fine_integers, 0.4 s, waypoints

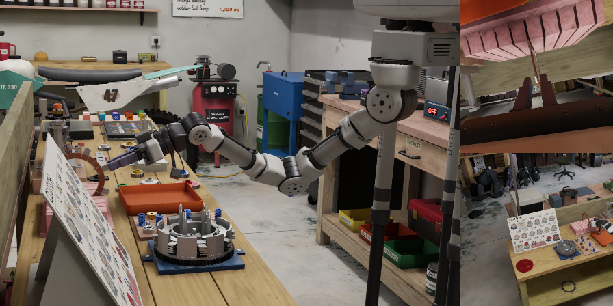R 907 -219 132, 90 -19 -38, 20 98 0, 16. Base. Camera 1329 1306 511, -43 -88 -22, -90 43 2
90658,-21864,13197,1988,19553,-1389,1620,0,0,0

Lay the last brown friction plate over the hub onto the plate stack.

91173,-22017,12993,1993,19548,-1398,20,49,2,-1
